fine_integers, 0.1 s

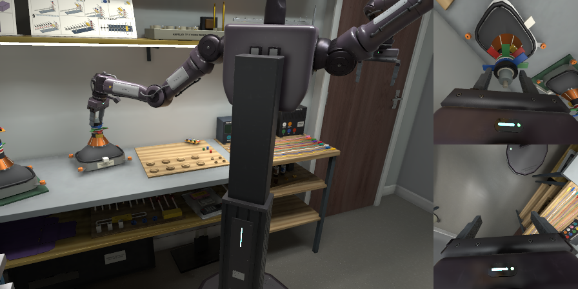R 286 -360 506, 0 0 -100, 19 98 0, 110. L 72 850 229, -4 27 -96, -99 -17 0, 61. Base. Camera -1006 -219 661, 87 34 -36, 38 -93 3
28613,-36033,50565,3037,31231,1,11000,7195,84977,22877,-22511,19032,3074,6061,0,0,0

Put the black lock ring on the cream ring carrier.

28611,-36049,50561,3040,31230,14,11000,7126,84932,23467,-22500,19017,3069,6061,7,-13,-2
